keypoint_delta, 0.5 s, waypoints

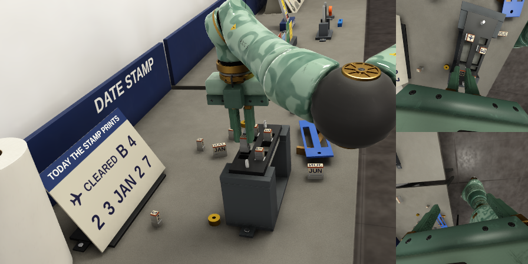R 551 172 1123, 1 100 0, 98 -1 -21, 110. L 35 373 666, 1 100 0, 94 -1 -35, 13. Base. Camera 535, -7 47 88, 99 14 0

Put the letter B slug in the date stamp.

R500500500 L501513500493499502504499497 B500500500
